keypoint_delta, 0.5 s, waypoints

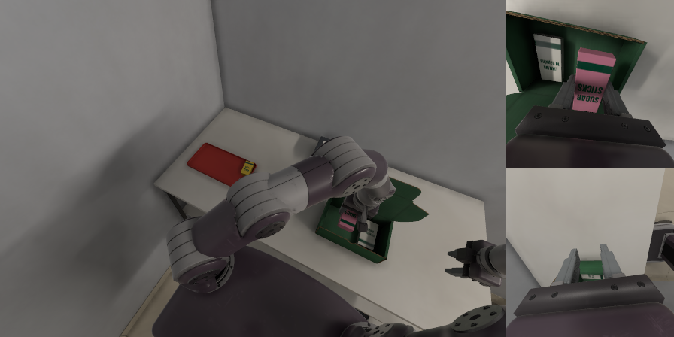R 577 674 145, 10 98 18, -46 21 -87, 40. L 345 735 325, 4 100 9, -88 -1 48, 49. Base. Head 29 54. Camera 844, 0 81 58, 100 0 0

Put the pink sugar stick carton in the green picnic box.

R500500500 L526501488506501496498500501 B500500500 E500500
